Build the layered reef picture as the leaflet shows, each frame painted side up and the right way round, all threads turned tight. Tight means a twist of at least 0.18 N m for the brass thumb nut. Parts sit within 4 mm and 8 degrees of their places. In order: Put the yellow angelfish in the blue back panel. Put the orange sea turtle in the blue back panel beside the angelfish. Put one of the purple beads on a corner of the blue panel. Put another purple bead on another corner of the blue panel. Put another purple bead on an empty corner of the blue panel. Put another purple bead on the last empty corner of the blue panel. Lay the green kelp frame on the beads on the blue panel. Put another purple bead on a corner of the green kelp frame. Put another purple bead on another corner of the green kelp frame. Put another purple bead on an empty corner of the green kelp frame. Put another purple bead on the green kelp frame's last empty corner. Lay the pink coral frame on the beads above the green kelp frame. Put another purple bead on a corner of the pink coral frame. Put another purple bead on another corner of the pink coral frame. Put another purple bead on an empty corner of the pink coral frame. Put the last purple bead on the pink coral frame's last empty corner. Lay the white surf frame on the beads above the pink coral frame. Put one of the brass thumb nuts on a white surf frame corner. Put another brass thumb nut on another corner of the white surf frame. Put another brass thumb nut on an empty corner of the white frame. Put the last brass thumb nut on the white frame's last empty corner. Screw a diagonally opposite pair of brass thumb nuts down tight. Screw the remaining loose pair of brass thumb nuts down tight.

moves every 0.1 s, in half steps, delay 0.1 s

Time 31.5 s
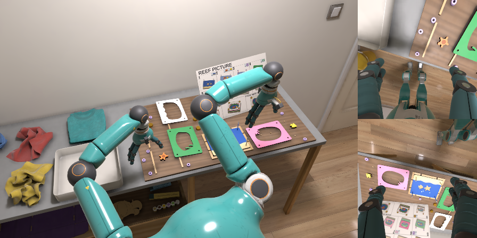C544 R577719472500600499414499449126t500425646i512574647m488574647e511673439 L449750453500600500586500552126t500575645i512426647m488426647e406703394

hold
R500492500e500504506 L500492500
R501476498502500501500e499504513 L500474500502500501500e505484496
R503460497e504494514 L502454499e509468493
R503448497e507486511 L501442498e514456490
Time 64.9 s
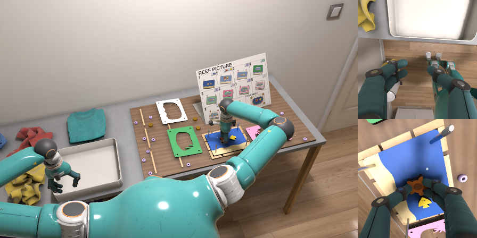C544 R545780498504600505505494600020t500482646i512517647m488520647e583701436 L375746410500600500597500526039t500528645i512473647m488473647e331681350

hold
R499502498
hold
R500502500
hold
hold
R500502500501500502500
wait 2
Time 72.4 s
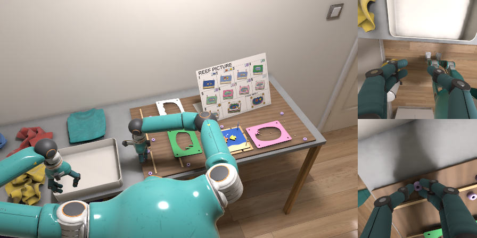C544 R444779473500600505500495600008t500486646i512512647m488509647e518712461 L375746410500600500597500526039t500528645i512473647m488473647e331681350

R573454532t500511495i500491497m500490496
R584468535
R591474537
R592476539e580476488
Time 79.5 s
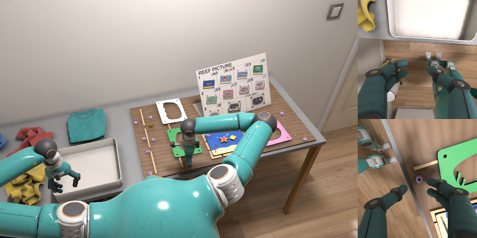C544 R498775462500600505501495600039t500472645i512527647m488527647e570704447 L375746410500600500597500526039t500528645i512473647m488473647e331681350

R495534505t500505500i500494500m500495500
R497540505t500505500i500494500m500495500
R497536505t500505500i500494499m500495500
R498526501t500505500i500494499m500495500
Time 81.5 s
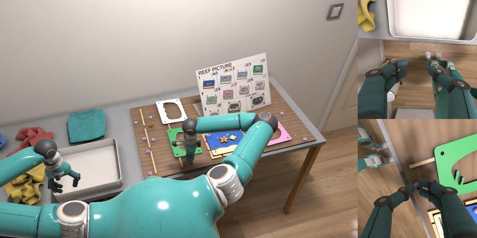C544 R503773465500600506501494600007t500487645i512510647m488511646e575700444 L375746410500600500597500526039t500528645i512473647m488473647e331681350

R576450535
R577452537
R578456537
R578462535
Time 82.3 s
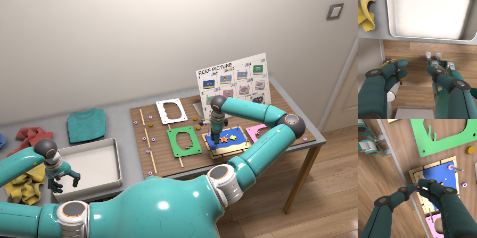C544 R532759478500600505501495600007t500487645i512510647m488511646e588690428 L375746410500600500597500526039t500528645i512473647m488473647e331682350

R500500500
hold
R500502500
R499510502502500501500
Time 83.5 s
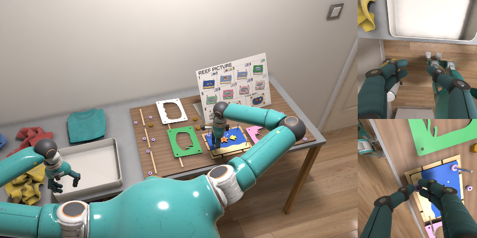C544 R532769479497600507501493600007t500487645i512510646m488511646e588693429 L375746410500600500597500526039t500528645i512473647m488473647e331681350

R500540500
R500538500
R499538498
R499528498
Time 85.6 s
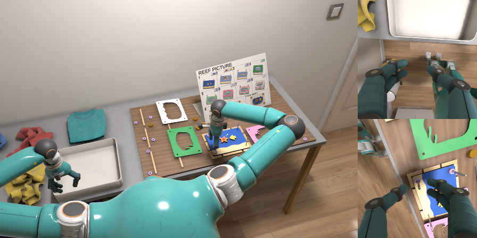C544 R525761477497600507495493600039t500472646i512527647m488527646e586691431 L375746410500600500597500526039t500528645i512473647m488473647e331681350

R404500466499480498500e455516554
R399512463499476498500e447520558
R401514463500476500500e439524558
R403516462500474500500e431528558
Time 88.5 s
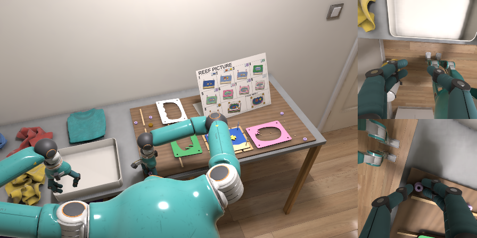C544 R452784452497600504440495580015t500484646i512515647m488516647e526716461 L375746410500600500597500526039t500528645i512473647m488473647e331681350

Rt500505500i500495500m500494500
Rt500501500i500494500m500494500
R501502502t500504498i500497499m500497499
Rt500508496i500495497m500495497
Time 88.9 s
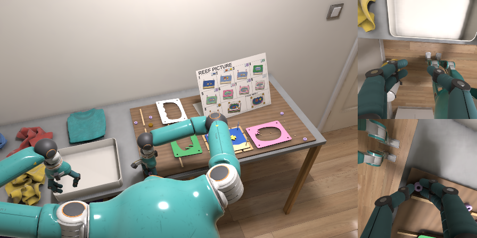C544 R452784452497600504440495580009t500486646i512511648m488512648e526716461 L375746410500600500597500526039t500528645i512473647m488473647e331681350

R500498500t500513494i500493496m500493496
R501482502
R507462502i500492497m500492497
R536452511t500511496
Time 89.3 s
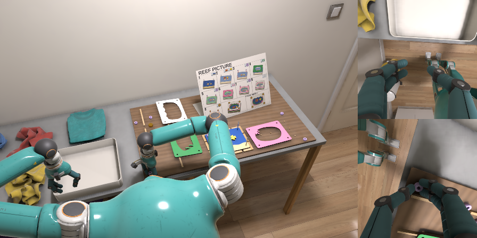C544 R452781453497600504440495580007t500488645i512511647m488512647e527714461 L375746410500600500597500526039t500528645i512473647m488473647e331681350

R568450523
R591460529e596460488
R600474531e604464480
R605480534
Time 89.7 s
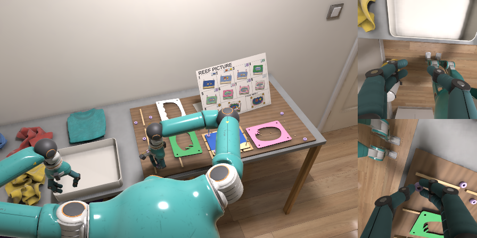C544 R468772457497600505440495580007t500488645i512511647m488512647e546706459 L375746410500600500597500526039t500528645i512473647m488473647e331681350

R605482534498500501500
R605480534
R605482534
R603484534
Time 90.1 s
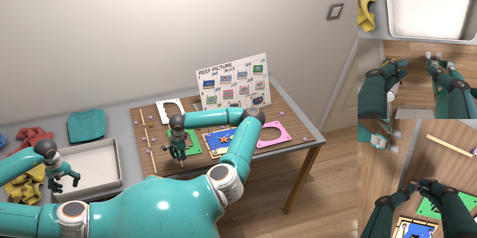C544 R491768464496600504440495580007t500488645i512511647m488512647e568700449 L375746410500600500597500526039t500528645i512473647m488473647e331681350

R603482534
R605482535
R605482535e560462438
R605482534
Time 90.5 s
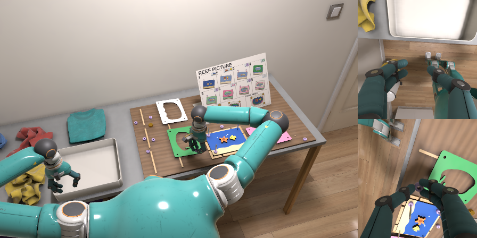C544 R514764472497600504439495579007t500488645i512511647m488512647e583693436 L375746410500600500597500526039t500528645i512473647m488473647e331681350

R605482534
R605484534
R605482535
R605482535502500499500
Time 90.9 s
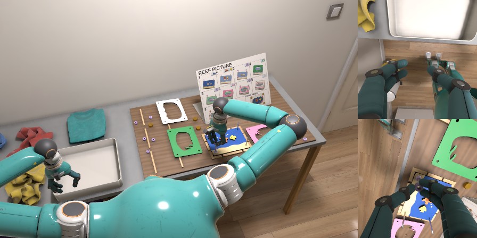C544 R537760478497600503440496580007t500488645i512511647m488512647e591688424 L375746410500600500597500526039t500528645i512473647m488473647e331681350

R605482535
R605486534
R605490534
R587506528
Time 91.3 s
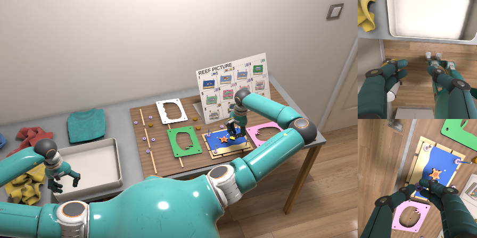C544 R560756486497600504439495579007t500488645i512511647m488512647e594685418 L375746410500600500597500526039t500528645i512473647m488473647e331681350

R566520521
R532518510
R511506503
R500500500
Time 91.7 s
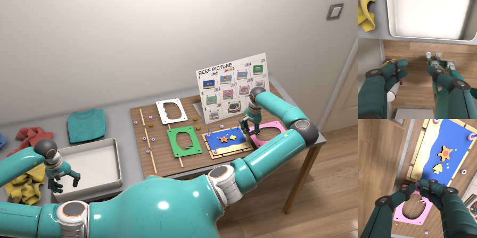C544 R572759489497600503439496579007t500488645i512511647m488512647e594686418 L375746410500600500597500526039t500528645i512473647m488473647e331681350

hold
R500502500
R501508498
R503516495501500502500
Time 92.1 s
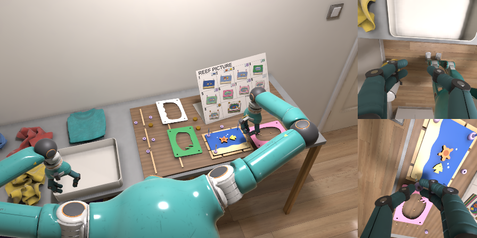C544 R572759489498600504439496579007t500488645i512511647m488512647e594686418 L375746410500600500597500526039t500528645i512473647m488473647e331681350

R503520495
R501520498
R500520500
R500520500
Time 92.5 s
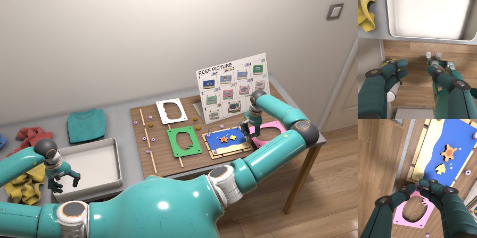C544 R572763488497600504439495579007t500488645i512511647m488512647e594687418 L375746410500600500597500526039t500528645i512473647m488473647e331681350

R500528500
R499536498
R499540498
R500540500
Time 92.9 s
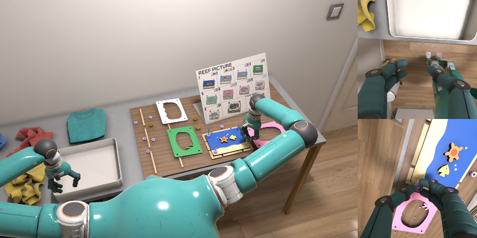C544 R572770488497600504439495579007t500488645i512511647m488512647e594689419 L375746410500600500597500526039t500528645i512473647m488473647e331681350

R500540500e496506509
R500536500
R500526500
R502518499
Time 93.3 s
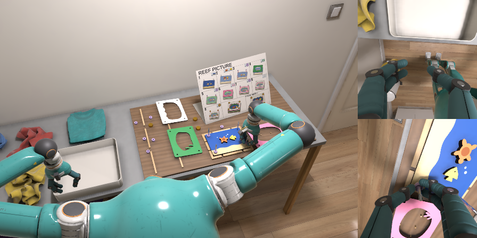C544 R572778488497600504439495579007t500488645i512511647m488512647e593691421 L375746410500600500597500526039t500528645i512473647m488473647e331681350

hold
hold
R500500500
hold
Rt500508497i500493497m500494497
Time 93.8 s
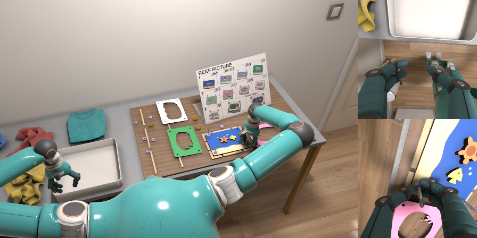C544 R572780488497600504439495579007t500488645i512511647m488512647e593692421 L375746410500600500597500526039t500528645i512473647m488473647e331681350

Rt500503499i500498499m500498499
R500502500t500499500i500501500m500501500
Rt500498500i500502500m500502500
Rt500497500i500503500m500503500
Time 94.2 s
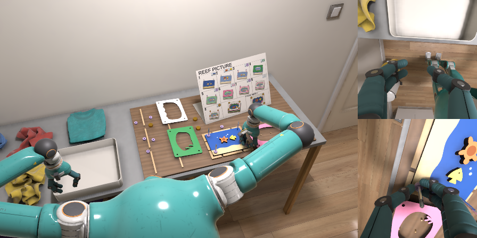C544 R572780488497600504439495579010t500487646i512513647m488514647e593692421 L375746410500600500597500526039t500528645i512473647m488473647e331681350

Rt500495500i500504500m500504500
R500498500t500488500i500512500m500512500
R500480500t500487500i500513500m500512500
R501458502i500510500
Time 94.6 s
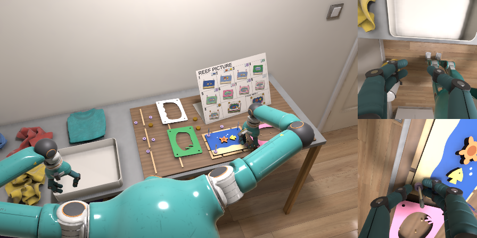C544 R572779488497600504439495579030t500476646i512523647m488523647e593691421 L375746410500600500597500526039t500528645i512473647m488473647e331682350

R501430502
R492416502500502500500
R464424504500506500500
R433444506498508501500
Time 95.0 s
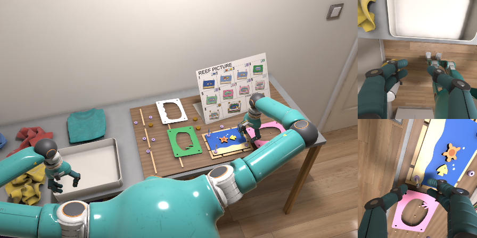C544 R569763489497600505441494581039t500471646i512528647m488527647e594687418 L375746410500600500597500526039t500528645i512473647m488473647e331681350

R410472510498510501500
R398496513500514500500
R392508513500516500500
R391510511500516500500e462520558
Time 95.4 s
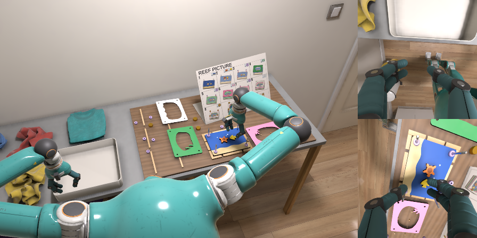C544 R548760491497600505449495586039t500471646i512528647m488527647e589690427 L375746410500600500597500526039t500528645i512473647m488473647e331682350

R393510511499516498500e454516560
R393510511499518498500
R395512512498520501500
R395514512498520501500
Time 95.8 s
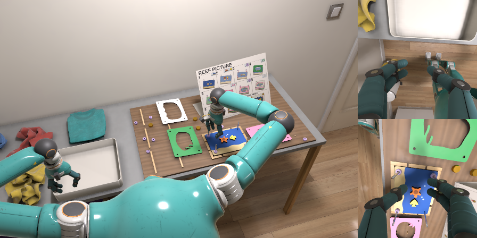C544 R525762494498600504462495592039t500471646i512528647m488527647e578695441 L375746410500600500597500526039t500528645i512473647m488473647e331681350

R395510512500518500500
R391510511502518499500
R393512511502520499500
R393512511500520500500
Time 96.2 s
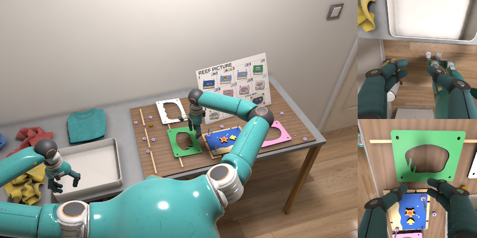C544 R501765497499600505475495597039t500471646i512528647m488527647e562700452 L375746410500600500597500526039t500528645i512473647m488473647e331681350

R395510512500518500500e413512538
R394510513500518500500e408508534
R392510513502516501500
R393514511502516499500
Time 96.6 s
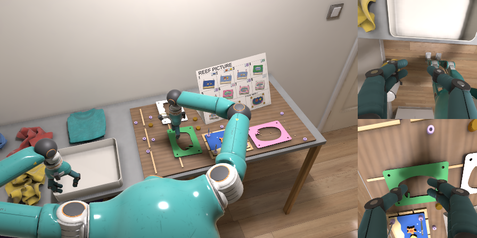C544 R478767500500600505489495599039t500471646i512528647m488527647e542703460 L375746410500600500597500526039t500528645i512473647m488473647e331681350

R393514511502514499500
R399518511502512499500
R419528508501510502500
R441536506501508502500
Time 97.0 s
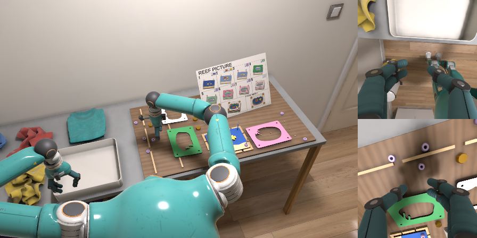C544 R457771502500600505498495600039t500471646i512528647m488527647e520707462 L374746410500600500597500526039t500528645i512473647m488473647e331681350

R470526504
hold
hold
hold
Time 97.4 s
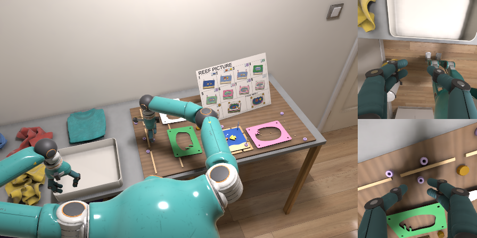C544 R453775503500600505500495600039t500471646i512528647m488527647e516709461 L375746410500600500597500526039t500528645i512473647m488473647e331681350

hold
hold
R499516504t500505500i500494500m500495500
R498534509
R499542511500502500500t500505500i500494500m500495500e487516497
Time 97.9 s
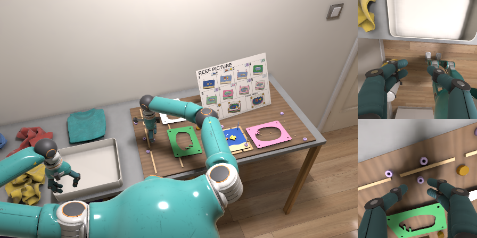C544 R453777503500600505500495600035t500474646i512525647m488525647e515711461 L375746410500600500597500526039t500528645i512473647m488473647e331681350

R498534509t500505500i500494500m500495500
R499522504502500499500t500505500i500494500m500495500
R500514500t500505500i500494500m500495500
Rt500505500i500494500m500495500
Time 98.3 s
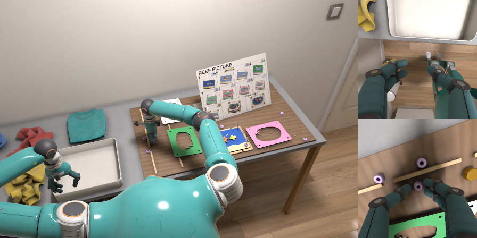C544 R453784505500600505501495600022t500480646i512518647m488519647e513713461 L375746410500600500597500526039t500528645i512473647m488473647e331681350

R500502500t500505500i500494500m500495500
Rt500505500i500494500m500495500
Rt500506500i500494500m500494500
Rt500506500i500494500m500494500
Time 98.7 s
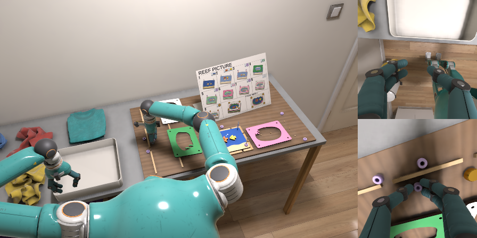C544 R453784505500600505501495600012t500484646i512512647m488514647e513713461 L375746410500600500597500526039t500528645i512473647m488473647e331681350

Rt500501499i500499499m500497499
Rt500506497i500496497m500497498
Rt500510495i500493496m500495497
R500500500t500513495i500491497m500493497
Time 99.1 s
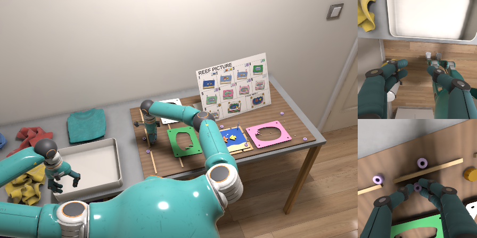C544 R453784505500600505501495600009t500485646i512510646m488511647e513713461 L375747410500600500597500526039t500528645i512473647m488473647e331681350

R500482500
R507462502i500491497
R536448505m500492497
R571448508
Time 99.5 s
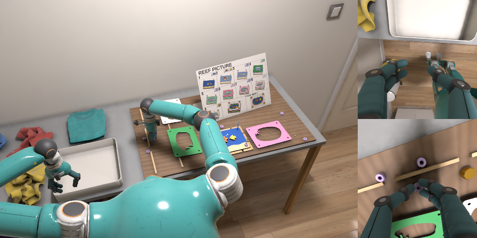C544 R454779505500600506500494600007t500487645i512510647m488511646e518710461 L375746410500600500597500526039t500528645i512473647m488473647e331681350

R594458511
R605472511e592476495
R606478510e592478489
R609478512e589480484
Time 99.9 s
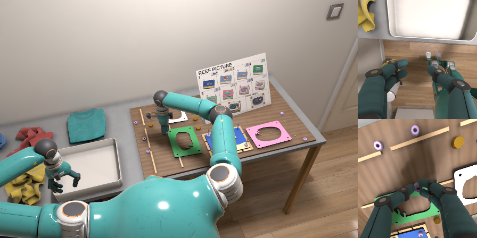C544 R475770507500600506501494600007t500487645i512510647m488511646e538704461 L375746410500600500597500526039t500528645i512473647m488473647e331681350

R611482511e586484481
R609480512e580482476
R609482512e573484472
R609478512e568482469
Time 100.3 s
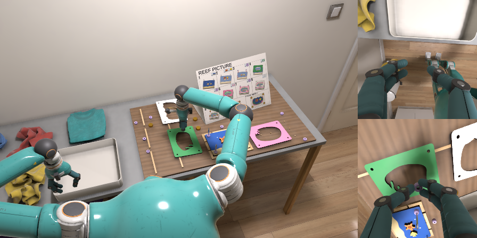C544 R499766509500600506500494600007t500487645i512510647m488511646e556701455 L375746410500600500597500526039t500528645i512473647m488473647e331681350

R609480512
R607482512
R609480512
R609480512
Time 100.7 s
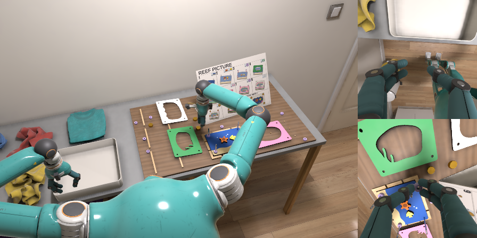C544 R523761511500600506500494600007t500487645i512510647m488511646e569698448 L375746410500600500597500526039t500528645i512473647m488473647e331681350

R609482512
R609480514
R609482514500500500500e530484473
R605488513e524484475
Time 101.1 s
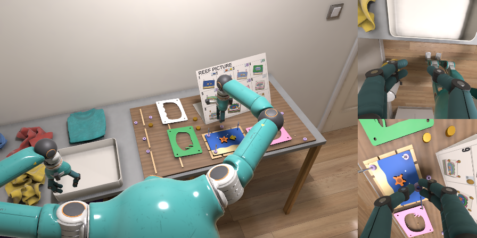C544 R547757514500600505500495600007t500487645i512510647m488511646e577695442 L375746410500600500597500526039t500528645i512473647m488473647e331681350

R588504509
R568518506
R536518505
hold
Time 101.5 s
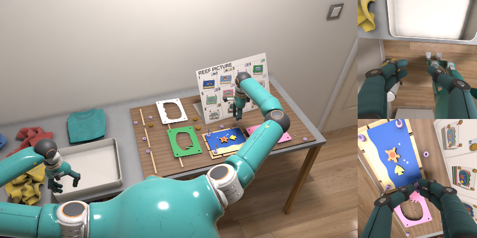C544 R564759515500600505500495600007t500487645i512510647m488511646e579696440 L375746410500600500597500526039t500528645i512473647m488473647e331681350

hold
hold
R500508500502500501500t500510496i500490496
R500518500
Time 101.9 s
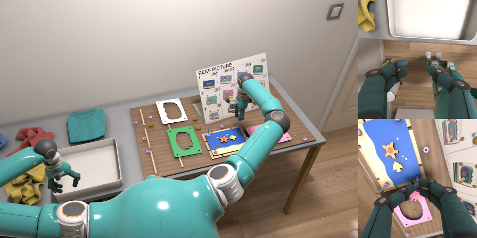C544 R565759515500600506500494600007t500487645i512510647m488511646e579696440 L375746410500600500597500526039t500528645i512473647m488473647e331681350

R500522500502500501500
R500520500502500501500
R500518500
R499520498
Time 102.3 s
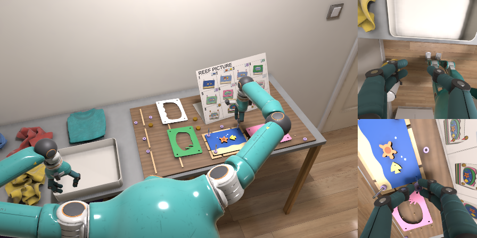C544 R565763515499600507500493600007t500487645i512509647m488511646e580697439 L375746410500600500597500526039t500528645i512473647m488473647e331681350

R500530500
R500536500
R500540500
R500540500
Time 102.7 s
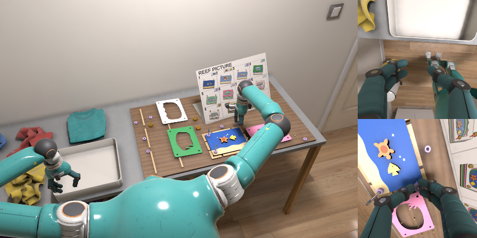C544 R565770515499600507500493600007t500487645i512509647m488511646e580701440 L375746410500600500597500526039t500528645i512473647m488473647e331681350

R500540500
R500536500
R499528498
R500518500
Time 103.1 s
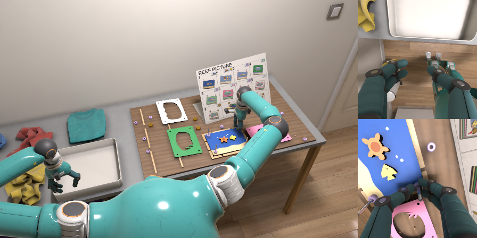C544 R565778515499600507500493600007t500487645i512509647m488511646e579704440 L375746410500600500597500526039t500528645i512473647m488473647e331681350

R500510500
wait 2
Rt500508497i500492497m500494498
R500502500t500503499i500497499m500498499
Rt500499500i500501500m500501500
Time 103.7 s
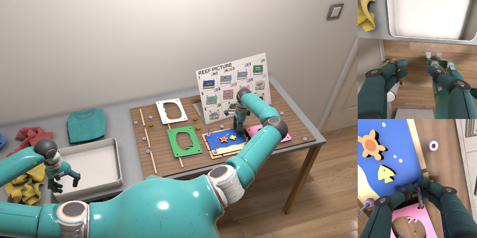C544 R565780515499600507500493600007t500487645i512510647m488511646e579705440 L375746410500600500597500526039t500528645i512473647m488473647e331681350

Rt500498500i500502500m500502500
Rt500496500i500503500m500503500
R500498500t500495500i500504499m500504499
R500482500t500486500i500515499m500513500
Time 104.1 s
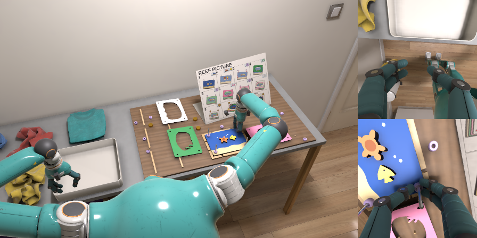C544 R565780515499600507500493600012t500485645i512513647m488514647e579705440 L375746410500600500597500526039t500528645i512473647m488473647e331681350

R500458500t500476500i500521499m500519500
R500428500t500481500i500521500m500519500
R494412500500498500500t500489500i500513500m500512500
R465424495500482500500t500497500e499464498
